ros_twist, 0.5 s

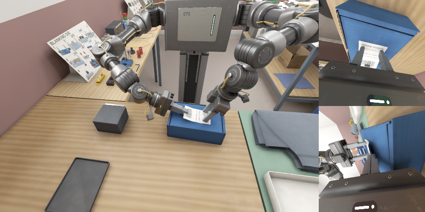R 587 -24 97, 4 94 -34, -1 -34 -94, 0. L 592 63 95, -2 -38 -93, 100 -4 -1, 42. Base. Camera 1053 -21 578, -70 -17 -69, -19 98 -5

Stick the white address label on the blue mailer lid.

right_twist: {linear: {x: -0.001, y: -0.002, z: 0.001}, angular: {x: 0.01, y: 0.00, z: -0.01}}
right_gripper: {position: 0.013}
left_twist: {linear: {x: 0.000, y: 0.000, z: 0.000}, angular: {x: 0.00, y: 0.00, z: 0.00}}
left_gripper: {position: 0.043}
cmd_vel: {linear: {x: 0.000, y: 0.000}, angular: {z: 0.000}}
